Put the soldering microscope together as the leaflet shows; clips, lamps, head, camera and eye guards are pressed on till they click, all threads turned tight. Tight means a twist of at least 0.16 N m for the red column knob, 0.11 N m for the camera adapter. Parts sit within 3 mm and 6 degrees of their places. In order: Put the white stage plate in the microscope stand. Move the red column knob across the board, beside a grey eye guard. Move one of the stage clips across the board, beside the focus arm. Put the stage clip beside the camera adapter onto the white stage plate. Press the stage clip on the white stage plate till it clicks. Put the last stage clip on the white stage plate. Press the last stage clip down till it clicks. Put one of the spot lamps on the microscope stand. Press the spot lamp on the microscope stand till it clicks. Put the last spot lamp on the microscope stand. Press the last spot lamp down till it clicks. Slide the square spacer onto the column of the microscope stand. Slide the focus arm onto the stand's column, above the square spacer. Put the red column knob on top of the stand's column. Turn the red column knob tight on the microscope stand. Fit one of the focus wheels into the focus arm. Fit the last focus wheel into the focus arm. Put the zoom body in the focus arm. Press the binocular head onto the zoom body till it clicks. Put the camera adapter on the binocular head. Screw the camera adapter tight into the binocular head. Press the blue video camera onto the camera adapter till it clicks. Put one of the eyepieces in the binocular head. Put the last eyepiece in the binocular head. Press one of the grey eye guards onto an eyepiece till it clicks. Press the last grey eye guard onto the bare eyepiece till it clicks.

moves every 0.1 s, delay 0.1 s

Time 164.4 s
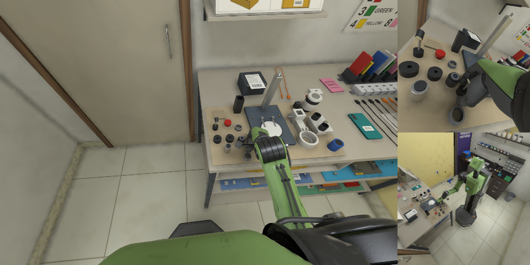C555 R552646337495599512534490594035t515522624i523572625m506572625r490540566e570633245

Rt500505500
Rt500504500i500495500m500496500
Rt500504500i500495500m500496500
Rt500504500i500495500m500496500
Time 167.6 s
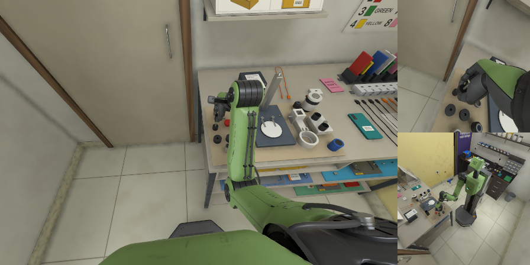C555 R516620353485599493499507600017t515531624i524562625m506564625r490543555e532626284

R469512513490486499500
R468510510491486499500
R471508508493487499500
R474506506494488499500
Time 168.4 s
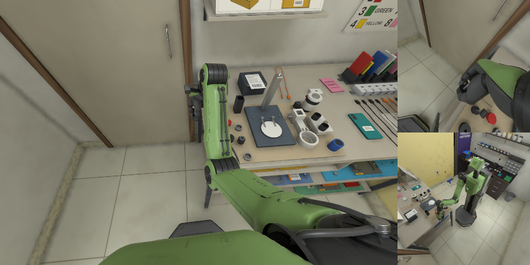C555 R495626359495595468466528590017t515531624i524562625m506564625r490543555e517615294

hold
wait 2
B500500503
B500500509
B500500517
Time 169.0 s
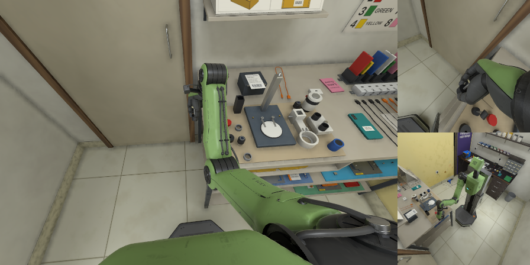C555 R495626359495595469465528590017t515531624i524562625m506564625r490543555e516615294

B500500525
R499500500 B500500532
B500500537
B500500543
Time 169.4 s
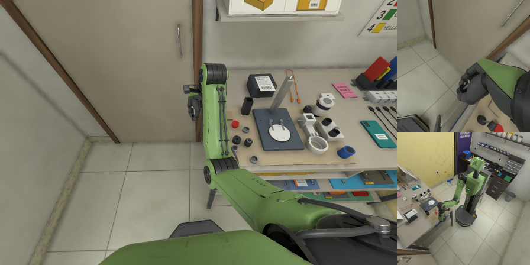C555 R495626359495595469465528590017t515531624i524562625m506564625r490543555e515615294

B500500550
R499499500 B500500555
B500500560
B500500565
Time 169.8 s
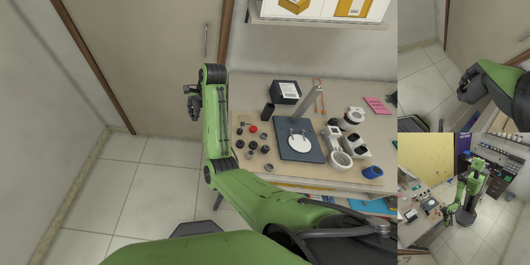C555 R495626359495595469465528590017t515531624i524562625m506564625r490543555e516615294

B500500570
B500500573
R499500500 B500500577
B500500579
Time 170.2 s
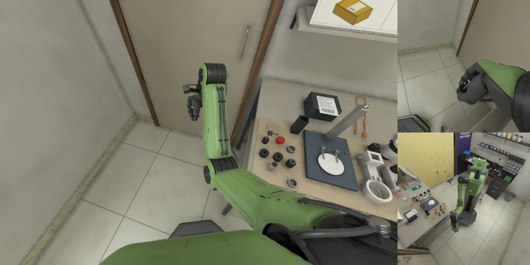C555 R495626359495595469465528590017t515531624i524562625m506564625r490543555e514615295

R499500500500500500500 B500500581
B500500583
B500500584
B500500584
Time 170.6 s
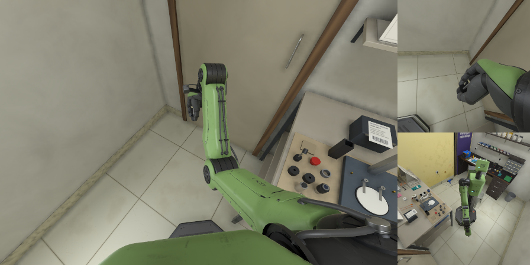C555 R494626359495595468465528590017t515531624i524562625m506564625r490543555e516615294

B500500585
B500500584
B500500582
B500500580
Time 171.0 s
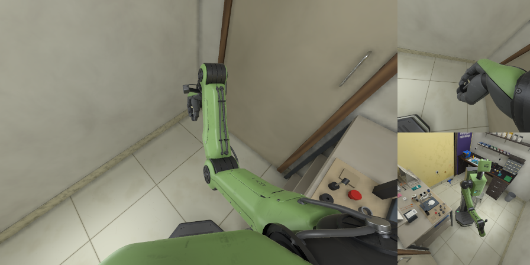C555 R494626359495595468465528590017t515531624i524562625m506564625r490543555e514615295

B500500578
B500500574
B500500571
B500500567
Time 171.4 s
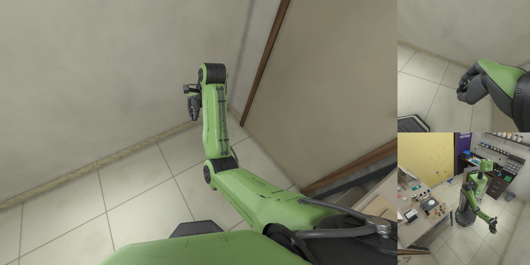C555 R494626359495595468465528590017t515531624i524562625m506564625r490543555e516615294

B500500561
R501500499 B500500557
B500500551
B500500546
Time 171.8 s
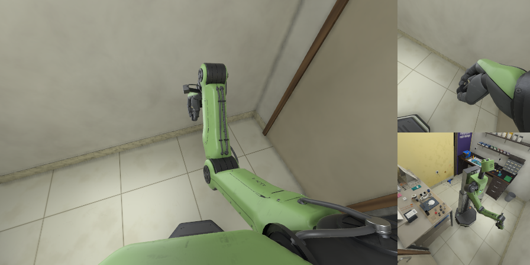C555 R495626359495595468465528590017t515531624i524562625m506564625r490543555e515615294

Rt503518494i498490497m500493498 B500500539
B500500532
B500500526
B500500519
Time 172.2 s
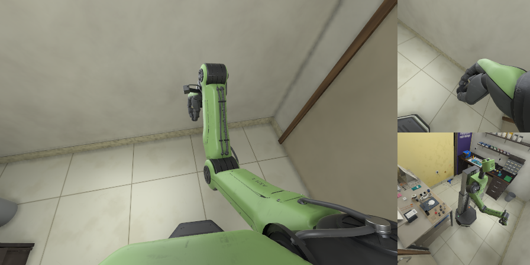C555 R495626359495595468465528590017t515531624i524562625m506564625r490543555e517615294

B500500512
R501499500
B497500501
B491500500
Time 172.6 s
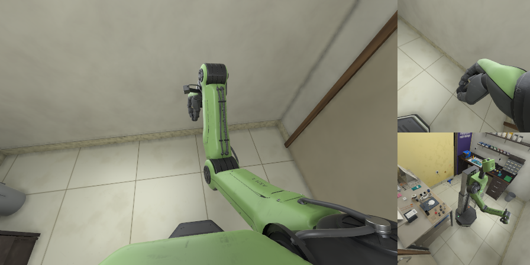C555 R495626359495595468465528590017t515531624i524562625m506564625r490543555e517615294

B483500499
B476500499
B469500499
B463500499
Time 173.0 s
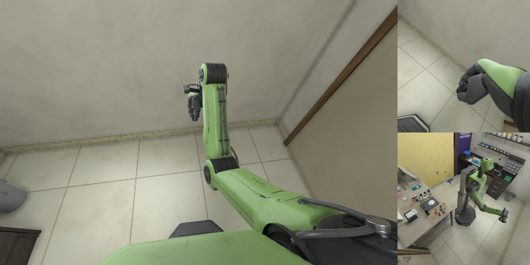C555 R495626359495595468466528590017t515531624i524562625m506564625r490543555e517615292

B457500499
B451500499
B445500499
B441500499
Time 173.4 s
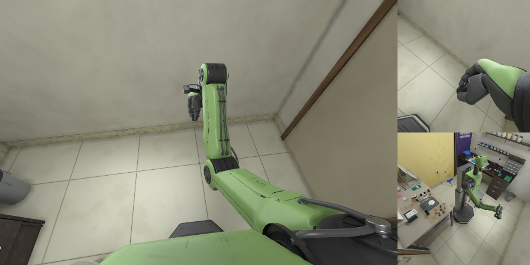C555 R495626359495595468466528590017t515531624i524562625m506564625r490543555e517615294

B438500499
B434500499
B431500499
B429500499
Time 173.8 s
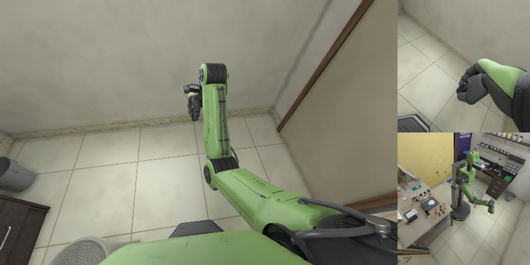C555 R495626359495595468466528590017t515531624i524562625m506564625r490543555e517615294

B428500499
B428500499
B428500499
B429500499
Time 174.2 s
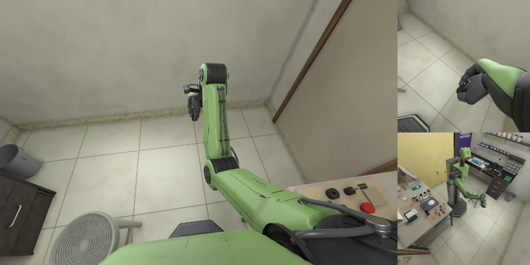C555 R495626359495595469466528590017t515531624i524562625m506564625r490543555e517615294

B431500499
B434500499
B437500499
B440500499
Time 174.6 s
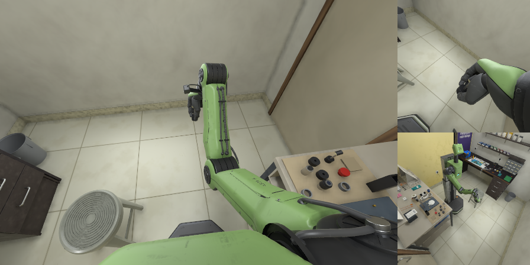C555 R495626359495595469466528590017t515531624i524562625m506564625r490543555e517615291

B445500500
B451500500
B456500499
B462500499
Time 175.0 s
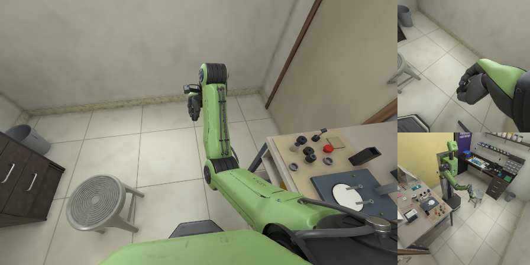C554 R495626359495595469466528590017t515531624i524562625m506564625r490543555e517615295

B469500500
B476500500
B482500500
B489500500
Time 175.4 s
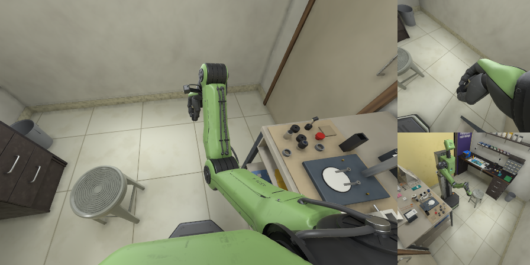C554 R495626359495595469466528590017t515531624i524562625m506564625r490543555e517615294

B496500499
B500500493
B501500484
B500500474
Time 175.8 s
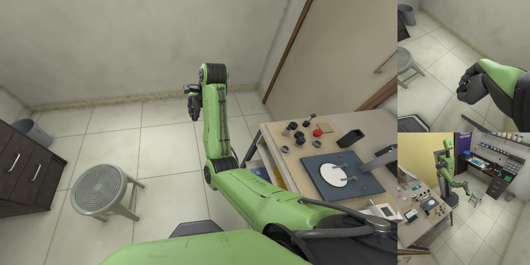C555 R495626359495595469466528590017t515531624i524562625m506564625r490543555e517615294

B500500464
R501500499500501500500 B500500455
R501500500 B500500447
B500500440
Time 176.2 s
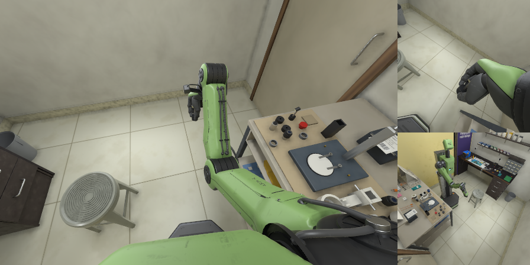C555 R495626359495595469466528590017t515531624i524562625m506564625r490543555e517615294

B500500433
B500500429
R501500499 B500500424
B500500421
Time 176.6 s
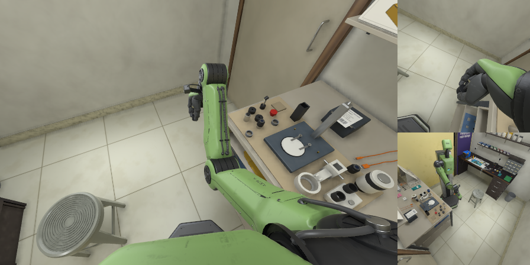C555 R495626359495595468466528590017t515531624i524562625m506564625r490543555e519615294

B500500420
R500499500 B500500420
B500500420
B500500422
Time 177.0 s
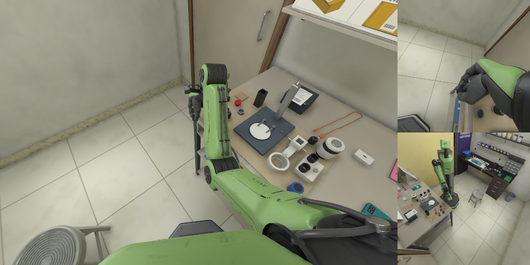C555 R495626359495595468466528590017t515531624i524562625m506564625r490543555e519615294

B500500426
B500500431
B500500437
B500500444
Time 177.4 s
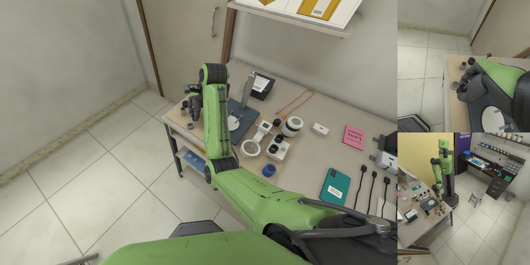C555 R495626359495595468466528590017t515531624i524562625m506564625r490543555e518615294

B500500451
R499500500 B500500460
B500500469
B500500479
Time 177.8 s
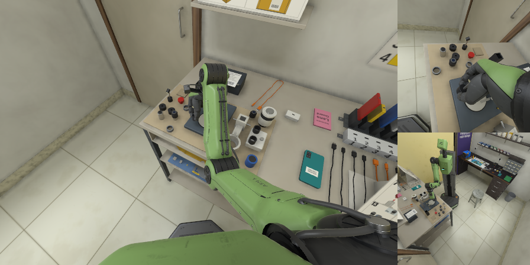C555 R495626359495595468466528590017t515531624i524562625m506564625r490543555e517615294

B500500489
R499500500
Rt502517495i498489496m500492497
hold
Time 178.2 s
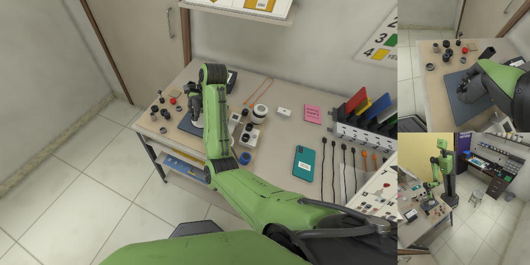C555 R495626359494595468466528590017t515531624i524562625m506564625r490543555e517615294

hold
hold
R500501507502500500500
R499503515505501500500
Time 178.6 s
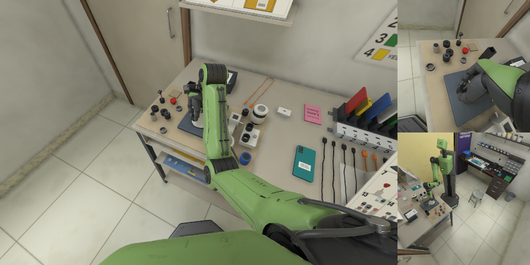C555 R495626359494595468466528590017t515530624i523562625m507563625r490543555e517615294

R499505522507501500500
R499506527509502500500
R500506534511502501500
R501507539513502500500
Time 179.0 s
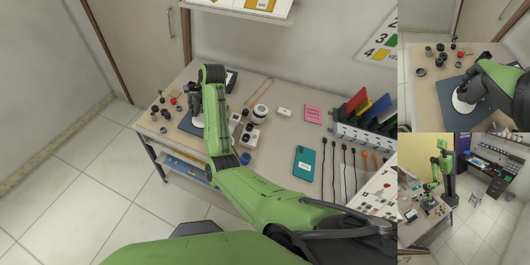C555 R494629370493598479468517593017t515530624i523562625m507563625r490543555e518613297

R502508539514502500500
R502509535513502501500
R502511527511502500500
R503513519508502500500
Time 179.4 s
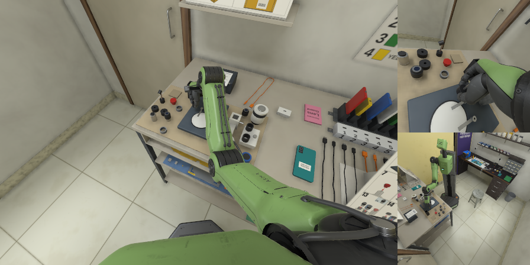C555 R494632385493600496470502595017t515530624i523562625m507563625r490543555e520612299

R503513512505501500500
R502511507503501500500
R501506503
R499502501501500500500
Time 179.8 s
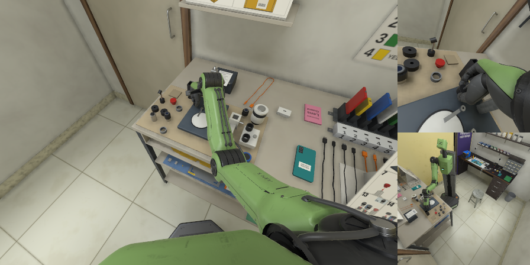C555 R495637391493600504472494596017t515530624i523562625m507563625r490543555e522613299

R499499500
hold
hold
R500500500500501501500
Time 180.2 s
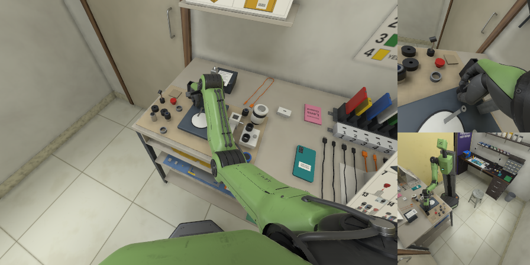C555 R495638391493600505472493596017t515530624i523562625m507563625r490543555e522613298

R500501500499502502500
R500502500
R500502500
R500503500500500500500
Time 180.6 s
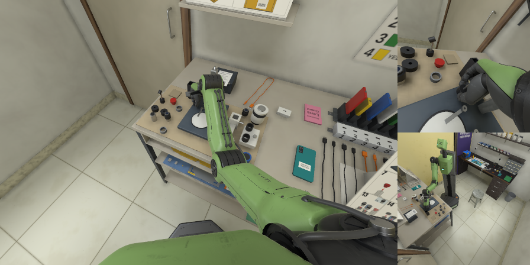C555 R495638391491600504474494596017t515530624i523562625m507563625r490543555e522613298

R500504500
R500504500
R500504500
R500503500
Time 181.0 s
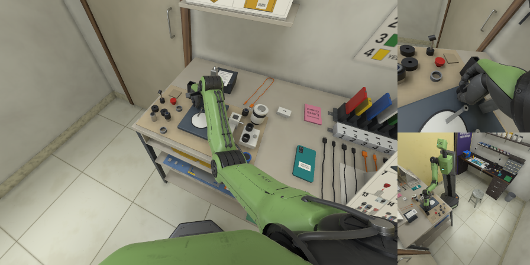C555 R495640391491600504474494596017t515530624i523561625m507563625r490543555e522613298

hold
hold
Rt502514496i499493498m499495498
Rt501505499i500497499m500498499
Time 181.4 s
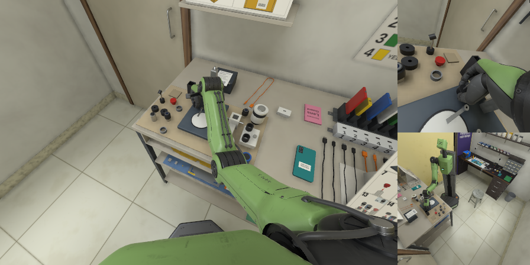C555 R495641391491600504474494596017t515530624i524562625m506563625r490543555e522613298

Rt500499500i500501500m500501500
Rt500498500i500502500m501502500
Rt500497500i500503500m500503500
Rt500496500i500504500m500504500
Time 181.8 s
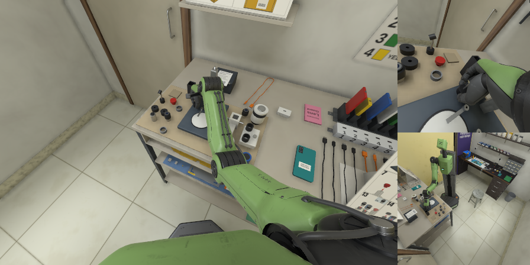C555 R495641391491600504474494596022t515528624i524564625m507566625r490543555e522613298

Rt500495500i500506500m500505500r500498505
Rt500497500r500499506
Rm500502500r500500507
Rr500499506
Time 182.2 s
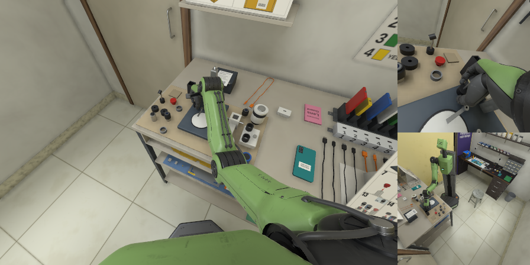C555 R495641391491600504474494596032t515524624i524570625m507570625r490542561e522613298

hold
R500496500r500499503
R500491500
R499484501r500500501
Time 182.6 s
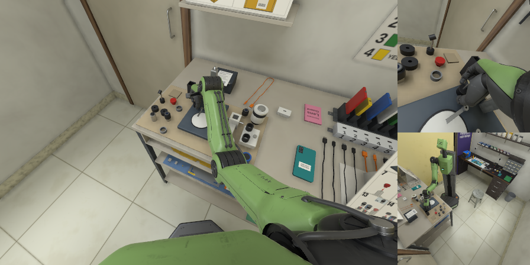C555 R495640391491600504474494596032t515523624i524570625m507570625r490540565e522613298

R499478501
R500470500500499500500
R500464499
R500458500
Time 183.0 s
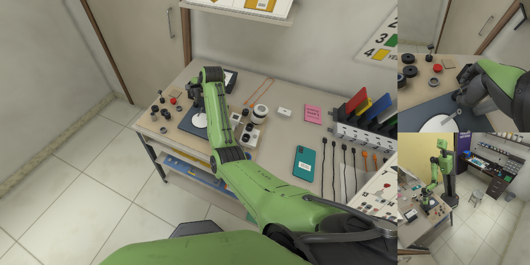C555 R495629392491600504473494596032t515523624i524570625m507570625r490540566e521611300

R500455500
R499454497499500500500
R497458492498500501500
R494481479495501503500
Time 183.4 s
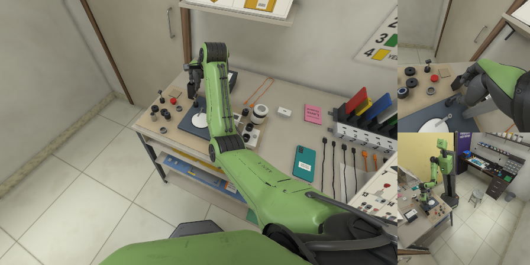C555 R495608390490599503473495596032t515523624i524570625m507570625r490540566e519602307

R492506470493501504500
R496524476498503505500
R502530488505504505500
R508528501510505504500
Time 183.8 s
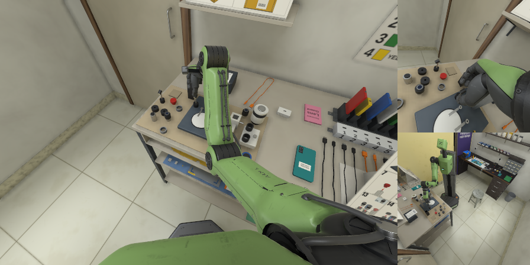C555 R493613381484599500476496597032t515523624i524570625m507570625r490540566e518608302

R511521509512505502500
R511515510512504501500
R509511508510503500500
R508508506508502500500
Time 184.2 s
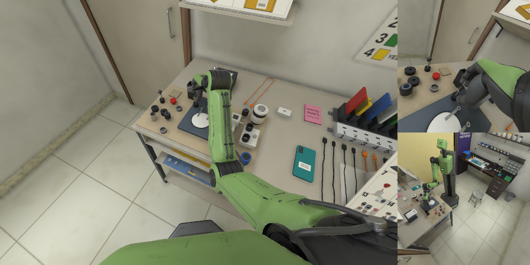C555 R497621384481597518483479596032t515523624i524570625m507570625r490540566e521618292

R506505504506502500500
hold
hold
R500500500
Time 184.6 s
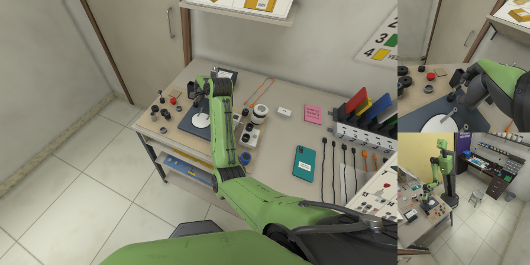C555 R499623386482595525485473595032t515523624i524570625m507570625r490540566e522620289

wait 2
R500503500
R501505500
R501506500
R500505500
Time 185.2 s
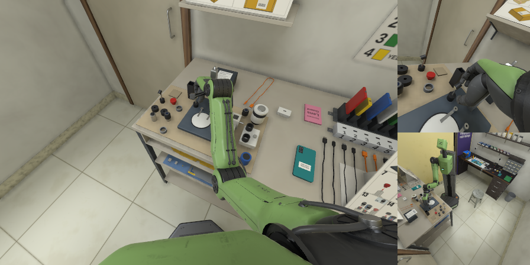C555 R499624386482595525485473595032t515523624i524570625m507570625r490540566e523621289

R499505500
R499506500
R500507500
hold
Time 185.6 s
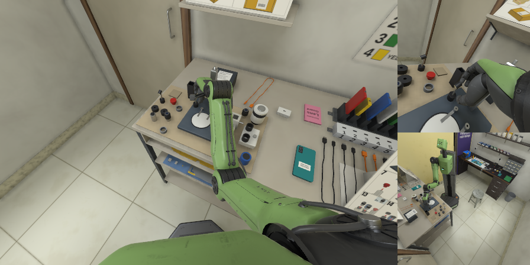C554 R499625387482595526485471595033t515523624i524572625m507570625r490540566e523621289

hold
R500508501i499498501
R500511501i499497501
R500513500
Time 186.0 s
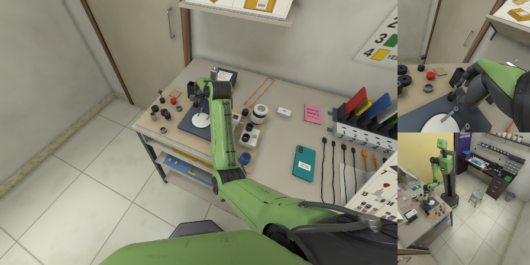C554 R499625387481595527485471594033t515523624i524573626m507570625r490540566e523621289

R501515500
R501517500497500499500i499493499
R501519500i498491498
R501520500i498489498
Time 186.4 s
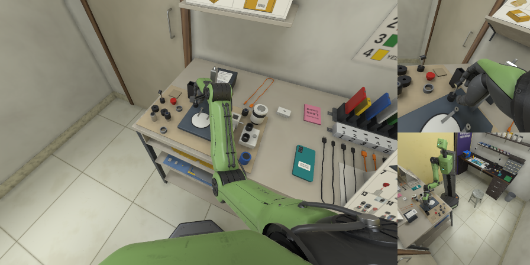C554 R499625387481594528486469594035t515523624i525577626m507570625r490540566e523622288

R501522501i498487498
Ri498486498
R502521500i498485498
R503515500i497484498
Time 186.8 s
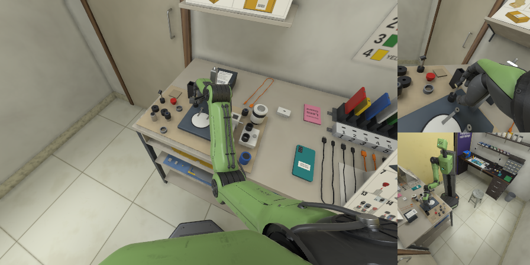C554 R498626388480593530486467593035t515523624i525576626m507570625r490540566e522623288

R503509501i497483497
R502504502
R502500501i499488497
R502498500i500493499
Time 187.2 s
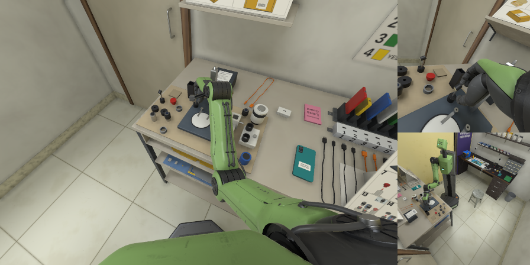C555 R499624387481594527486470594029t515523624i522564624m507570625r490540566e522622288

R501496500i500497500
R501496500i500502501
Ri501507502
Ri501509502
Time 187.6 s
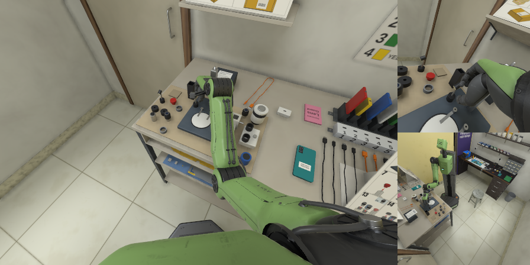C555 R499623386482595525485472595028t515524624i522562624m507570625r490540566e523621289

Ri501508501
hold
hold
hold
R499502500
